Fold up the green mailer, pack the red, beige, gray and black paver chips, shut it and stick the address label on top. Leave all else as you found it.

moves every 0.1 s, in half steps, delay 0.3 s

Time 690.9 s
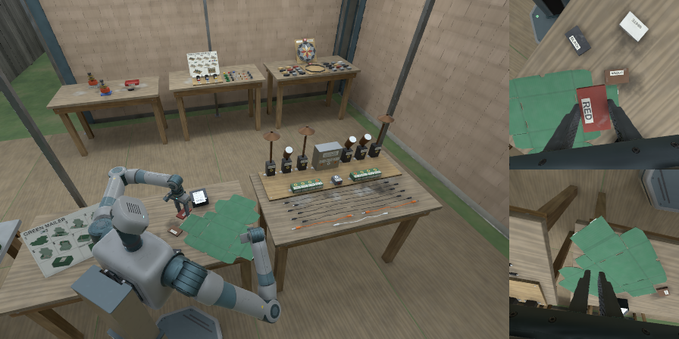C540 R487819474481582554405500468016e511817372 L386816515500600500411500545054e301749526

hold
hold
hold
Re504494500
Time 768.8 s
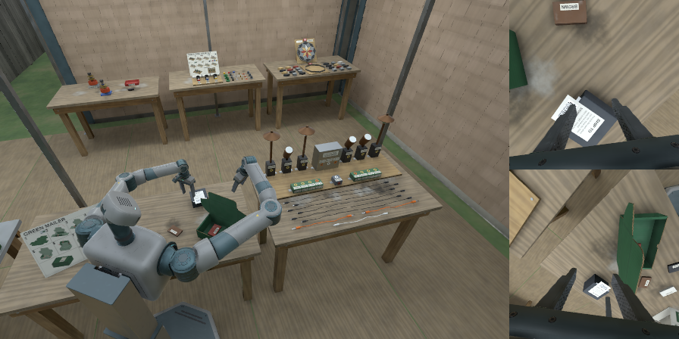C540 R464787546469593522442500418072e512734451 L373835575500600501408499540072e302761527

B509541578
B509542581
B510542583
B510543584
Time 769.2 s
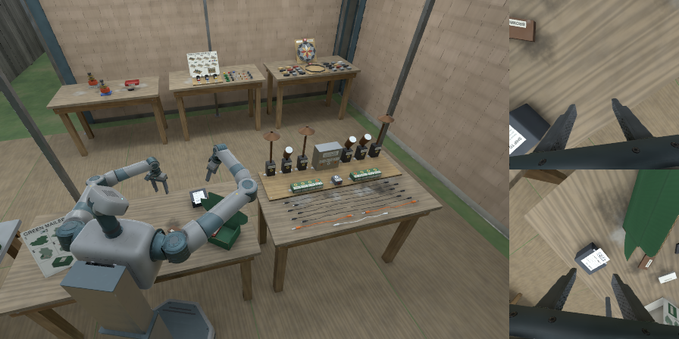C540 R423787568466593516458500409072e483734488 L329835580499600501403499523072e261761518

B510543584
B509543583
B509542581
L500496496500502500500 B509541578
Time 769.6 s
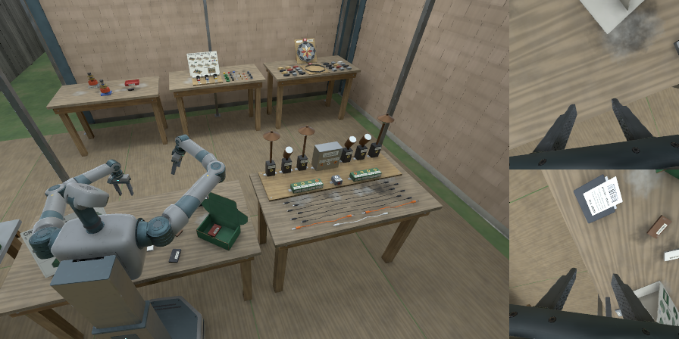C540 R353787587463593506484500401072e438734522 L258835573500600500400500495072e216761498

B509538574
B509536569
B508533564
B508530559
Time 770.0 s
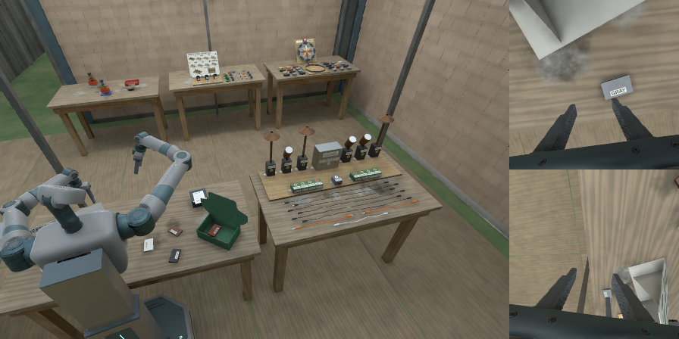C540 R296787587463593498506500400072e387734544 L207835553500600500403500474072e177761467

B507526552
B506523545
B505519537
B504515529
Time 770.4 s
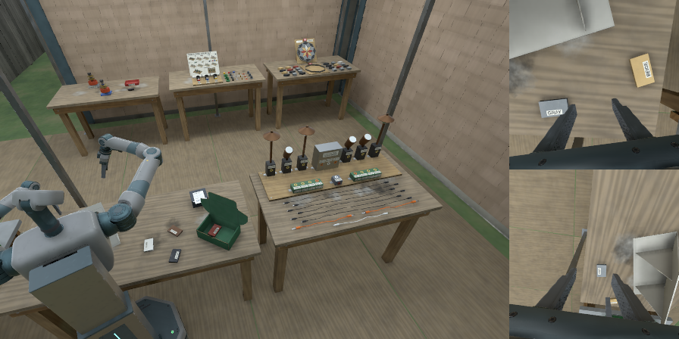C540 R244787576464593490525500403072e343734552 L163835525500600500410500456072e152761436

B503510520
B502506512
hold
hold
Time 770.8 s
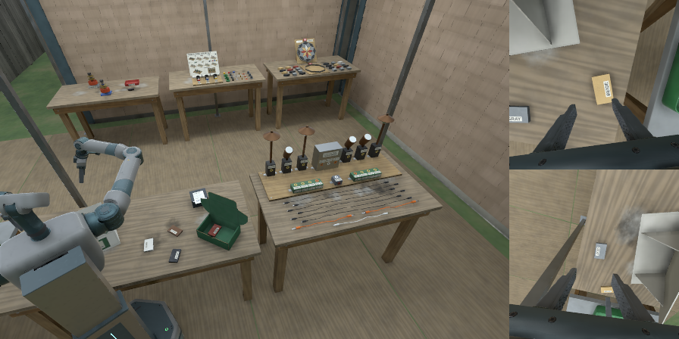C540 R210787563466593486538500408072e317734553 L137835501500600500417500444072e141761416

hold
hold
hold
hold
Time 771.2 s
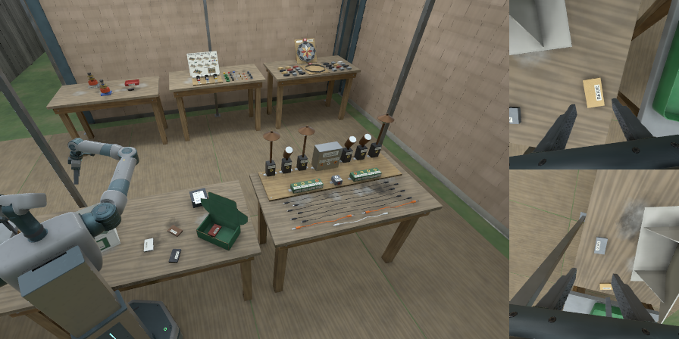C540 R205787561466593485540500408072e312734553 L134835498500600500418500443072e139761412

hold
hold
hold
R492536489 L502520496
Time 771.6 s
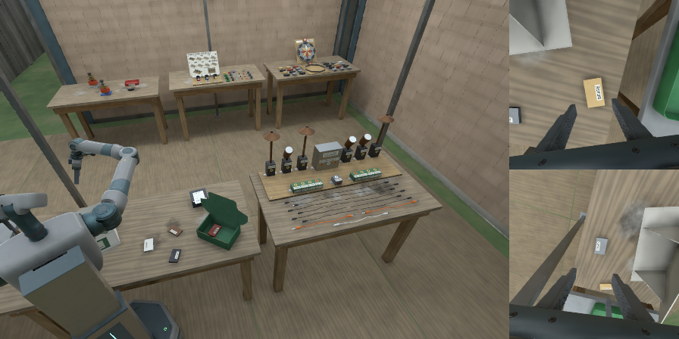C540 R205787561466593485540500408072e312734553 L134835498500600500418500442072e139761412

R482576479 L502544496
R472618468 L502566496500498500500
R466634466e468564496 L498568499
R467644461 L501548498
R467646461 L501524498
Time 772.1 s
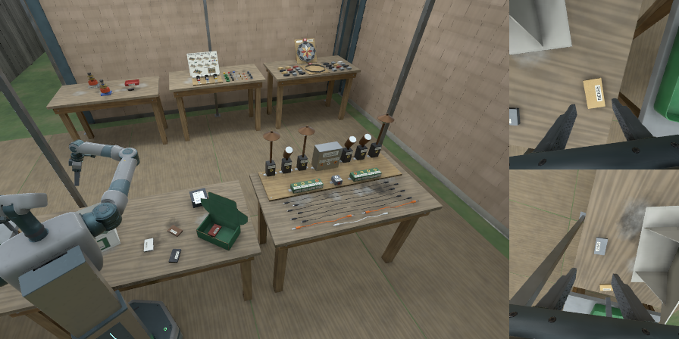C540 R204792560466593485540500408072e311737553 L134838498500600500418500443072e139763413

R467646461
R467644461e453578481
R469638465e453574478
R472624468e455566478
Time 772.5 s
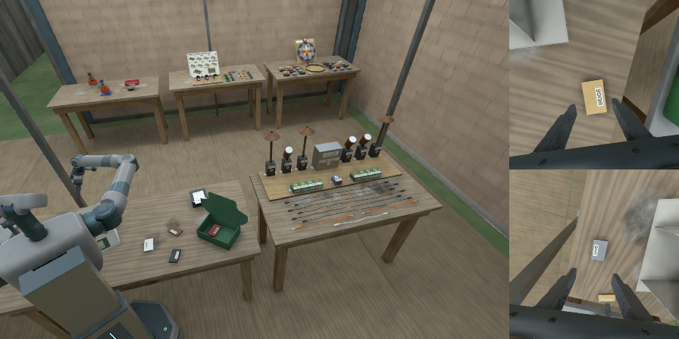C540 R198817554466593485540500409072e306749552 L134847498500600500419500442072e141768413

R480582478
R492538489502500501500
hold
R504498497
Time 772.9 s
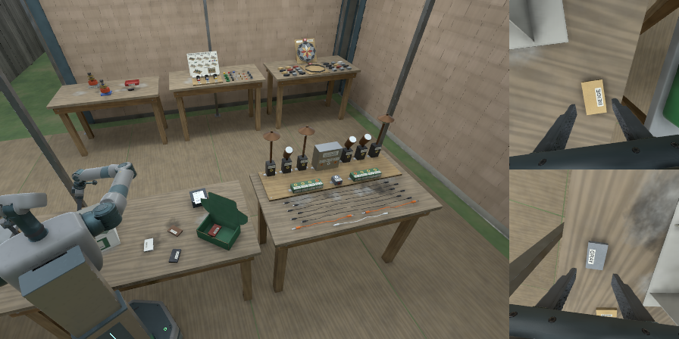C540 R192841548466593484541499409072e299761549 L134848498500600500419500442072e141768413

hold
R499504497 L501502498
R496530500 L501530498
R492558498 L502560496
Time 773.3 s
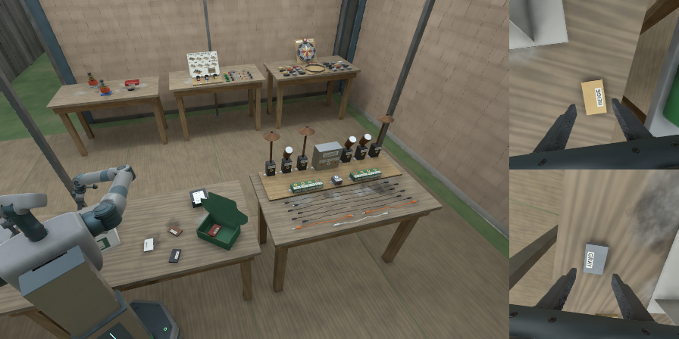C540 R191847547466593485541500409072e297764548 L134848498500600500419500442072e141768413

R494576499 L502576496
R496574498 L501574498
R499558497 L503558499e519528515
R502542496 L504542497e515518515
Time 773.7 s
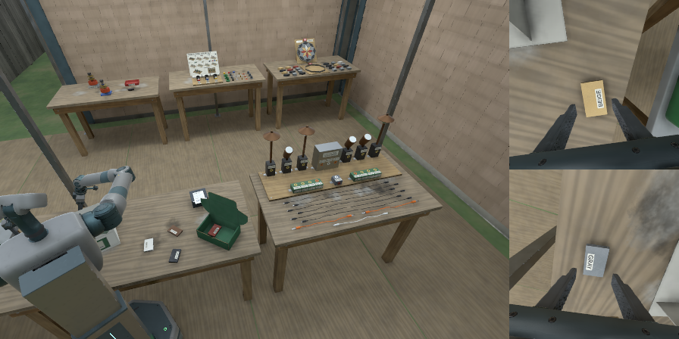C540 R191849547466593485540500409072e296767547 L134850498500600500419500442072e142770414

R501522498 L503522499
hold
hold
hold
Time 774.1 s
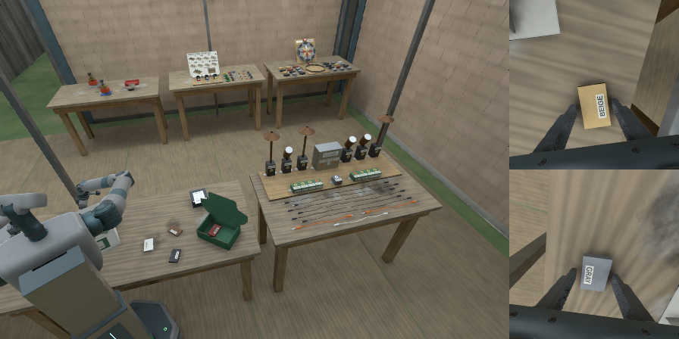C540 R190863547466593485541500409072e294774545 L134864498500600500419500442072e145776415

hold
hold
R502496496
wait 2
R501496498
hold
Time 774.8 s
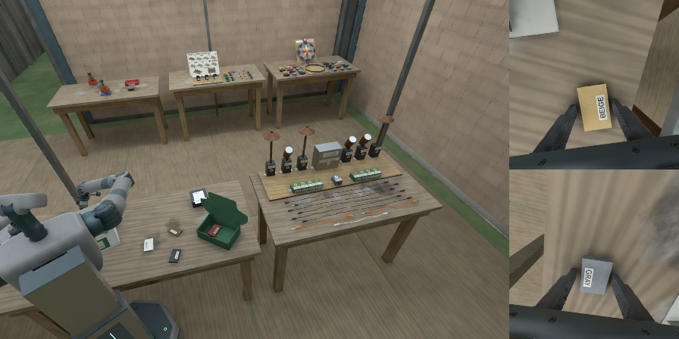C540 R190864547466593485541500409072e293774544 L134865498500600500419500442072e145776415

hold
R502498496500500500460 L502498496500500500460
R502498496500500500460 L502498496500500500460
R502498496500500500460 L502498496500500500460
R501498498500500500490 L501498498500500500490
R501498498500500500490 L501498498500500500490
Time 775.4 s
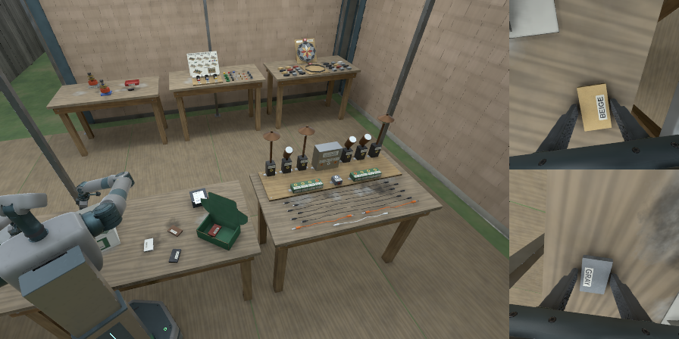C540 R190864547466593485541500409054e293774544 L134865498500600500419500442054e145776415

R501498498500500500490 L501498498500500500490
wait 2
R504480497499504497500 L502478496
R506446497500512496500e503464511 L505444491501498498500
R523406492498530492500e519436524 L515408476501494498500
R546374482497548485500 L534382450500490500500
R571364475495564479500 L552374426500488500500
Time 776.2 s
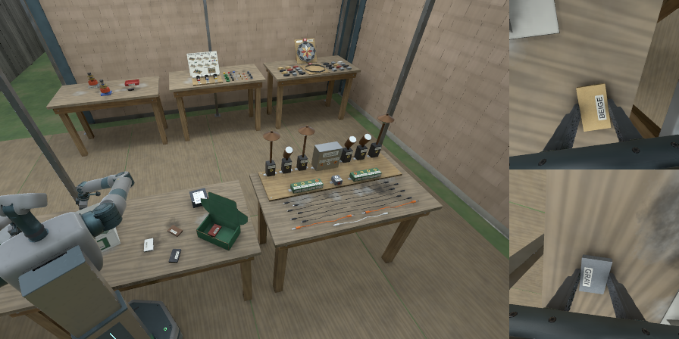C540 R190863547466593485539500408054e293774544 L134864498500600500419499442054e145776415

R581358469495570477500 L560370412500488500500
R585360469493572476500e535410519 L561378410499490497500e461448426
R586362468493574476500e531406515 L559386414499492497500
R588364469493574476500 L547412432496494498500
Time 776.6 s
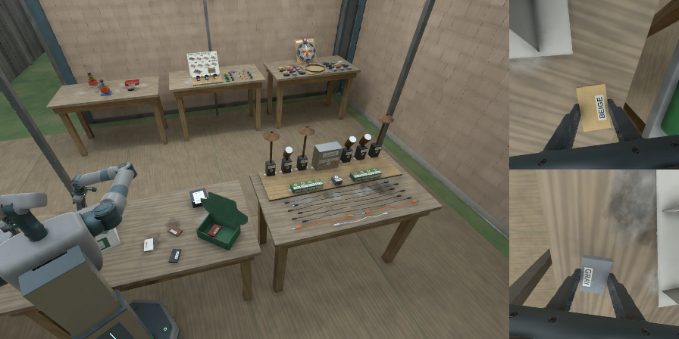C540 R198842544471596493511496401054e300761550 L140844489499600501422500437054e138768406

R589364467494574474500 L528448458
R590362465494574474500
R590360465494574474500
R587364463494564478500e521416495
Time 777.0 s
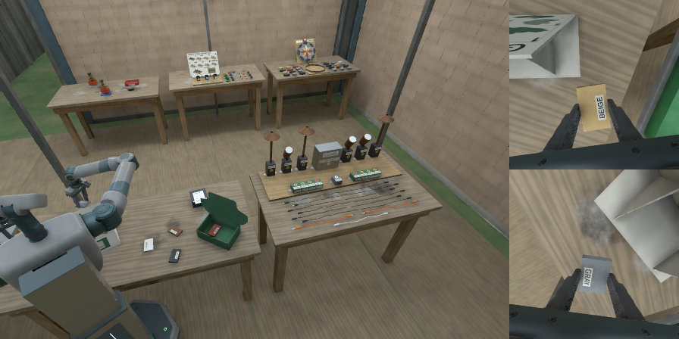C540 R211821539481598500471494404054e307745553 L148828477499600501425500434054e131760393

R581370465495544484500e532422495
R565396469496524491500
R539438483
R516474491
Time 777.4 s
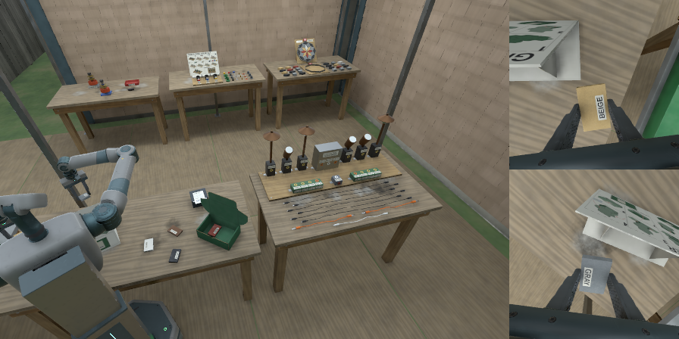C540 R226798534496600501433498426054e312730553 L149825475500600499425499433054e131758392

hold
hold
hold
B500499498
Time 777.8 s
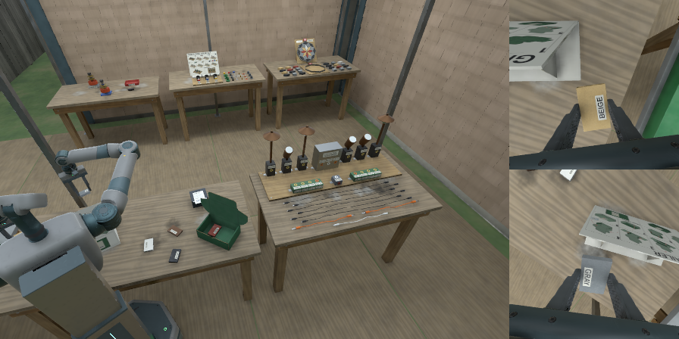C540 R234785530500600500426500433054e316722552 L149825475500600500425499433054e131758392

B498497492
B496493484
B494489475
B492485466
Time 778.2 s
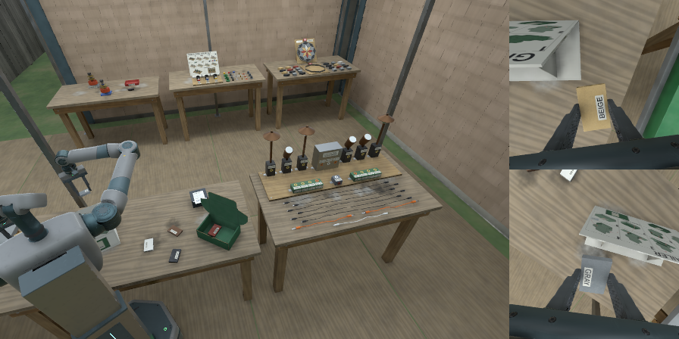C540 R235785531500600500425500433054e317722552 L150826475500600500425500434054e131758392

B490482457
B489479450
B487476444
B485474437
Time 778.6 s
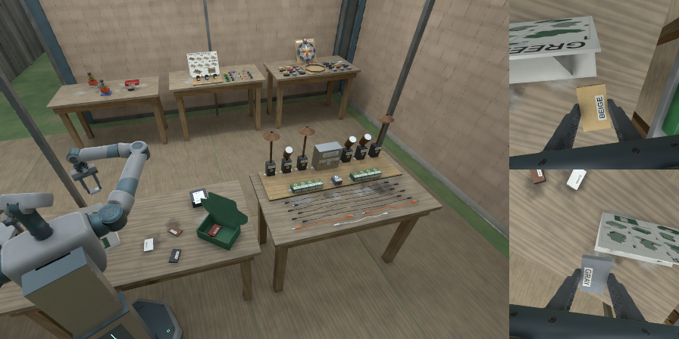C540 R252785536500600500420500440054e332722551 L162826488500600500420500440054e136758404

L504496497 B483472431
B482470426
B481468423
B480467420
